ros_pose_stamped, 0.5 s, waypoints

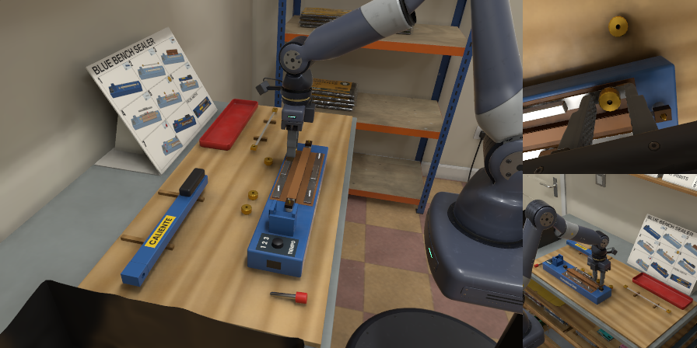R 507 -74 945, 0 0 -100, 6 -100 0, 34. Base. Camera 381 759 1408, 20 -82 -54, -97 -25 2
pose: {position: {x: 0.5071, y: -0.0740, z: 0.9454}, orientation: {x: -1.000, y: -0.029, z: 0.001, w: 0.000}}
gripper: {position: 0.0339}
base: {forward: 0.0000, left: 0.0000, turn_left: 0.000}

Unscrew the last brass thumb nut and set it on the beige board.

pose: {position: {x: 0.5074, y: -0.0737, z: 0.9454}, orientation: {x: -0.996, y: -0.084, z: 0.002, w: 0.000}}
gripper: {position: 0.0124}
base: {forward: 0.0003, left: 0.0001, turn_left: 0.000}
